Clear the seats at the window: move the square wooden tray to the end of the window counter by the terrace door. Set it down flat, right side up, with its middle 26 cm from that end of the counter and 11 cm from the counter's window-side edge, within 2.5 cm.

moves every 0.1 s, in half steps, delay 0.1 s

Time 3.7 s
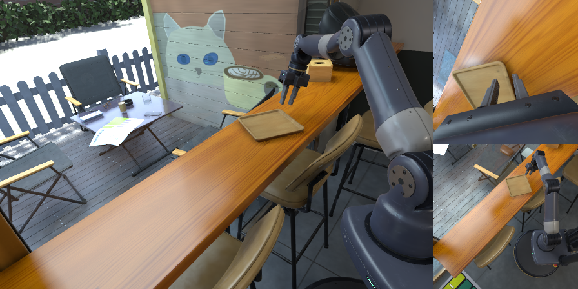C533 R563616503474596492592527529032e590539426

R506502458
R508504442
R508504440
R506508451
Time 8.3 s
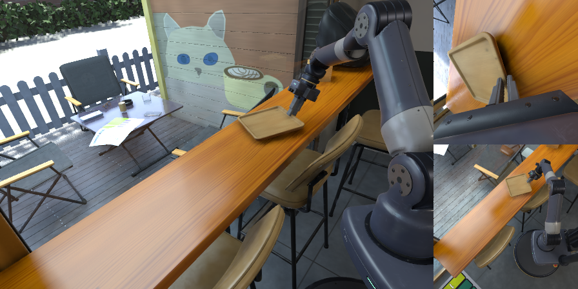C533 R564621487452586485582550526010e596532420

R450466430497496507500
R435472418499492503500
R430482419499488503500
R426490419498482501500
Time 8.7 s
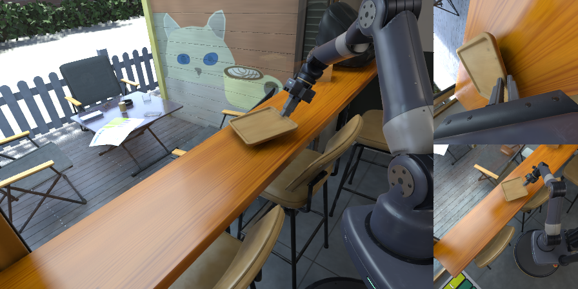C533 R553616473448583481578555529010e593525413

R424494420498480501500
R422498424498478501500
R420496425498478501500
R420498425498480501500
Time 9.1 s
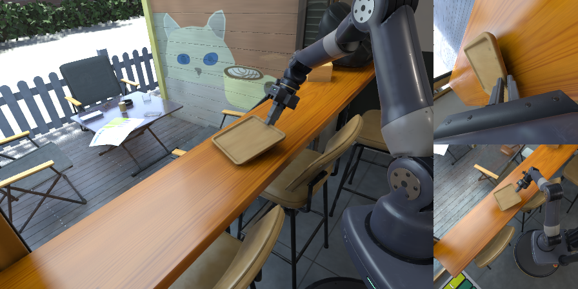C533 R535615456452583473573555540011e586520405

R421498430499480503500
R418498429499478503500
R419496431498480501500
R420496433498482501500
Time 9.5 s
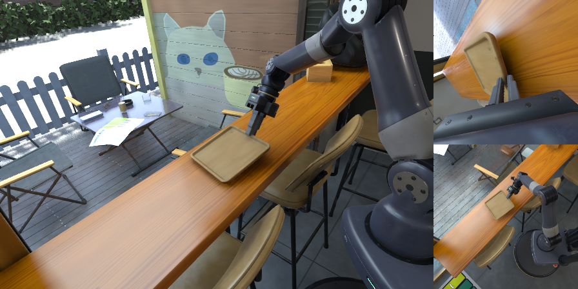C533 R517615441456583466566556551011e577519400

R420498435499482503500
R416498433499482503500
R419498434498484501500
R419498431500488500500
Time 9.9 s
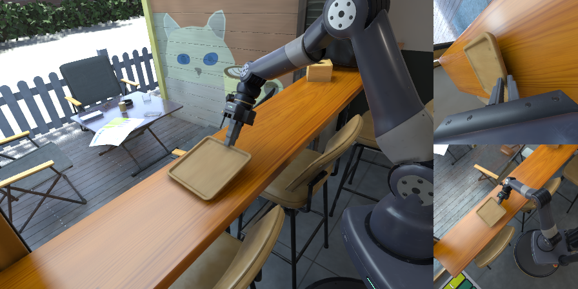C533 R498615427462583460558556560011e567520396

R422498432499492503500
R421496427
R425498429498498501500
R426498427
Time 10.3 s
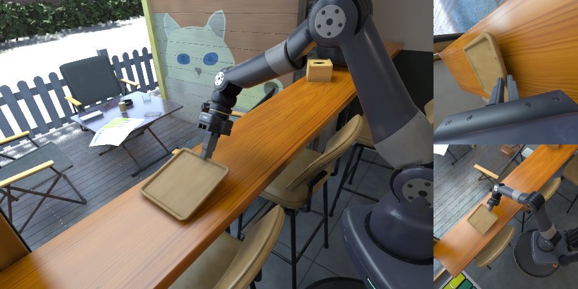C533 R480615412464583458554556563010e558522391

R426500427
R426502427
R423506426
R427510428
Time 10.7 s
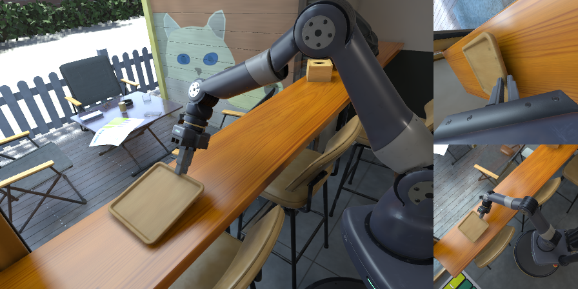C533 R463616396464583458554556563010e549525385

R429514432501500502500
R439520439503500498500
R453526450507500496500
R472530468505500497500
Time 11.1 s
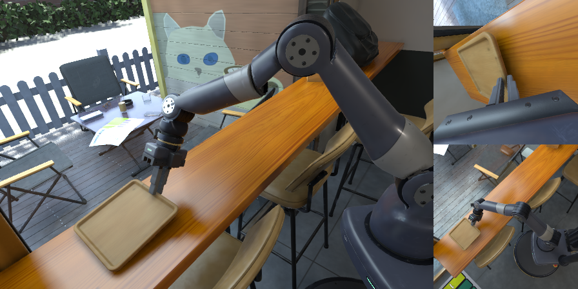C533 R448620382465585459555553564010e540531379

R488526486
R498514497500500500500
hold
hold
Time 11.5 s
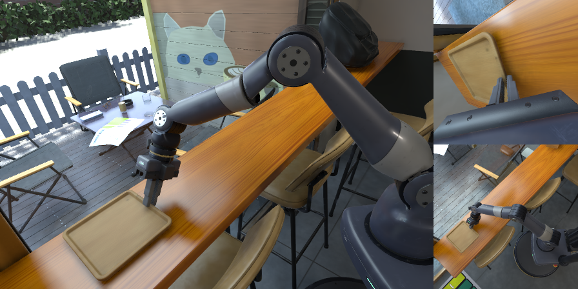C533 R445625379466586461556551565009e535535377

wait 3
R504496502
R505496504
R504496502
hold
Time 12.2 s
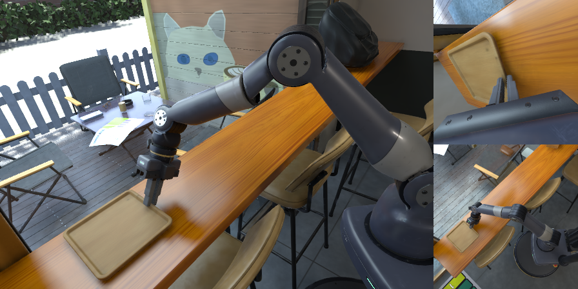C533 R445625379466586461556551565009e535535377

hold
R502500499502500499500
R502504499507500496500
R502508499507500496500
R502498499498500501500
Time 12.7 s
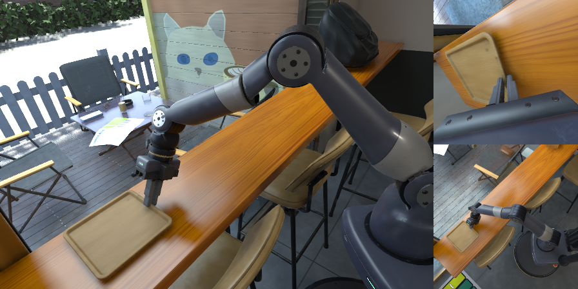C533 R445625379468588464557548566009e535535376

hold
R503498501
hold
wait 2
R503494501498500501517
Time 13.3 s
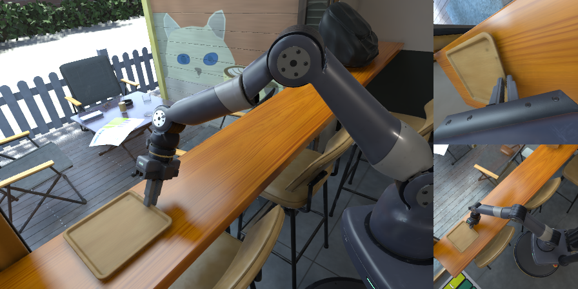C533 R445625379468587463557549566009e535535377

R503492501500500500521
R503484501
R502476499500500500510
R506462501
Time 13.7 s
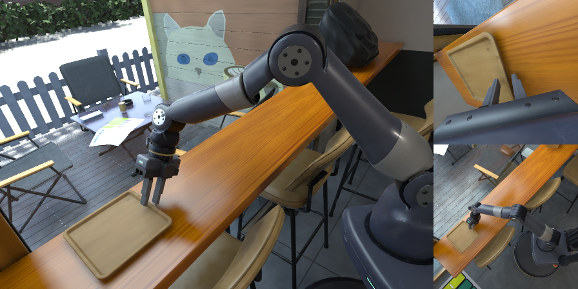C533 R445624379468587463557549566030e535534376

R510448501500500500521
R519430500
R530422495500500500533
R547426491
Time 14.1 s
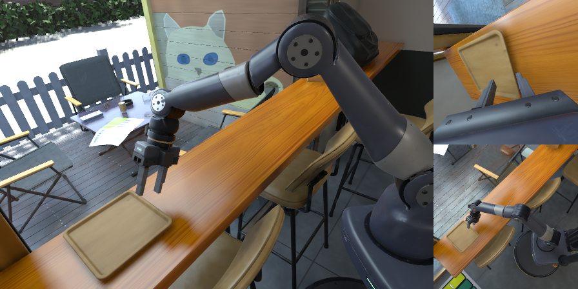C533 R448610379468587463557549566055e543527374

R562438488
R569452488
R568468487
R557482489
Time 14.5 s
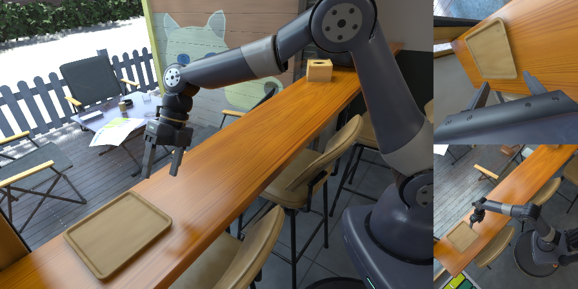C533 R459599377467587463557549566075e553518371

R543490493
R524494496
hold
hold
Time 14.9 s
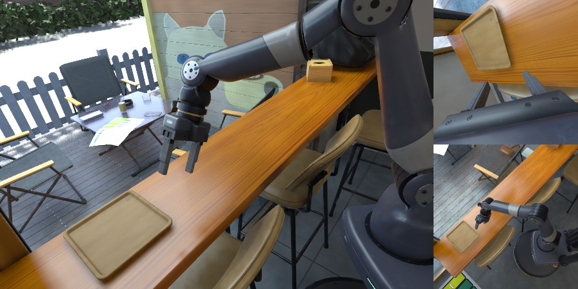C533 R469596375467587463557550565075e561513369

R501500502
hold
hold
R500500500
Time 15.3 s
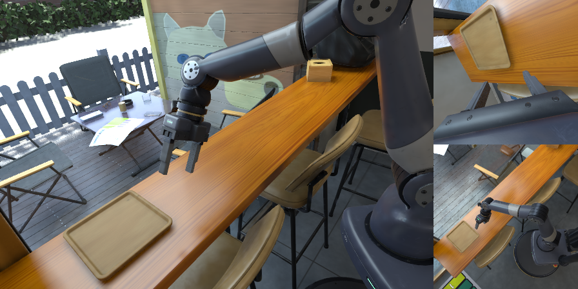C533 R469596375468587463557549566075e561514369

hold
hold
hold
hold
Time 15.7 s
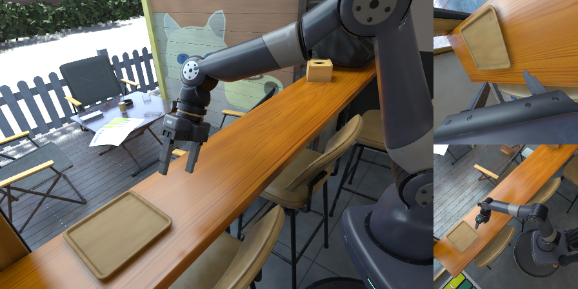C533 R469597375468587463557549566075e561514369

hold
hold
hold
hold
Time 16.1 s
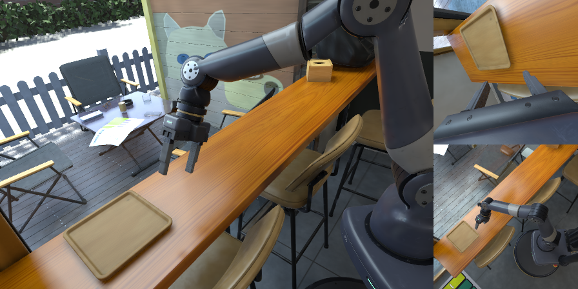C533 R469597375468587463557549566075e561514369

done
